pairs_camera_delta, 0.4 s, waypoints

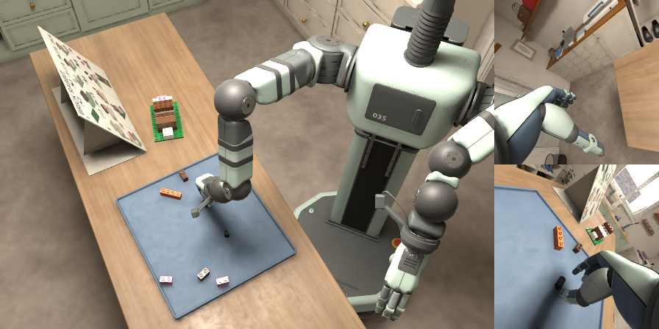R -121 97 1434, -1 56 83, -50 -72 49, 20, tips 13 17 105, 13 62 105, 5 36 62, -8 34 55. L 265 231 927, 0 57 82, 41 -75 52, 81, tips 13 10 103, 18 -89 104, 3 -89 105, -11 -90 102. Base. Camera 1280, 0 -58 -82

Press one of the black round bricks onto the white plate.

R: position x=+3 y=+2 z=-10 rotation rx=+11.4 ry=-16.6 rz=-17.7 grip=-1 thumb thumb_x=+0 thumb_y=+0 thumb_z=+0 index index_x=+0 index_y=-1 index_z=+0 middle middle_x=+0 middle_y=+0 middle_z=+0 ring ring_x=+0 ring_y=+0 ring_z=+0 | L: position x=+0 y=+0 z=+0 | base forward=+0 left=+0 turn_left=+0.0
